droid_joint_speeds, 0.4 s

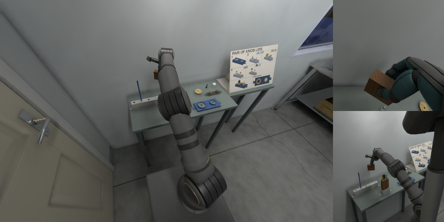R joints -18 43 -37 60 30 42 23, 693 -14 998, 19 28 -94, 84 -54 1, 20, tips 12 21 104, 19 53 105, 3 53 106. Torso joints 482. Camera 14 138 1450, 62 -18 -77, -28 -96 0

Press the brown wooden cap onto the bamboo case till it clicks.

[0.32, -0.68, 0.41, 0.73, 0.26, 0.03, -1.18, 0.94, 0.000, 0.000, 0.000, 0.000, 0.000, 0.000, 0.000, 0.000, 0.000, 0.000]
